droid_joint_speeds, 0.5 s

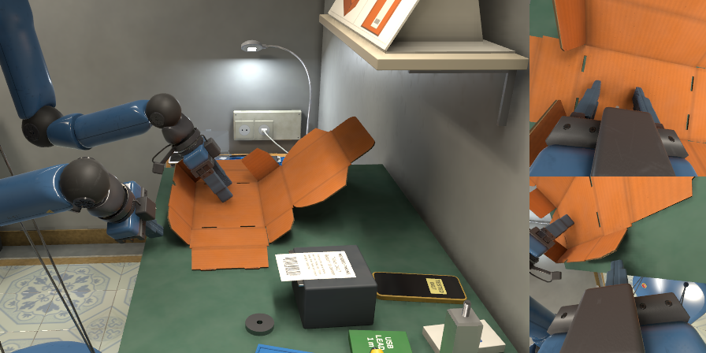R joints 10 -14 120 40 -89 3, 419 -129 30, 36 59 -72, 1 -78 -63, 0. L joints -21 4 105 -13 -77 22, 552 81 20, 57 1 -82, 2 -100 0, 60. Torso joints 651. Base. Camera 562 -1061 542, 7 92 -40, 100 -7 1

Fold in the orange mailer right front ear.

[-0.04, 0.25, -0.15, -0.01, -0.05, 0.09, 1.00, 0.00, 0.00, 0.00, 0.00, 0.00, 0.00, 0.36, 0.000, 0.000, 0.000, 0.000]
